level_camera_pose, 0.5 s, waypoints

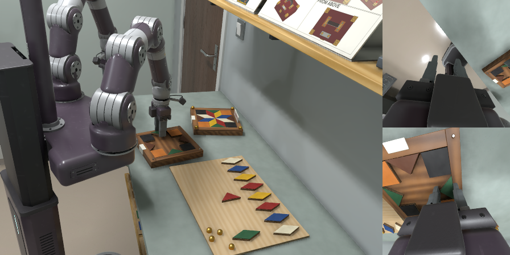R -83 712 1255, 0 100 0, -45 0 89, 34. L -319 597 1453, 1 100 1, 82 -1 -57, 42. Base. Camera 756, 3 48 88, 100 -6 0
R479678564500600500455500589034 L420649613501600501582499443042 B500500500

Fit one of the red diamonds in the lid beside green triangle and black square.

R479678564500600500455500589049 L420649613501600501582500443042
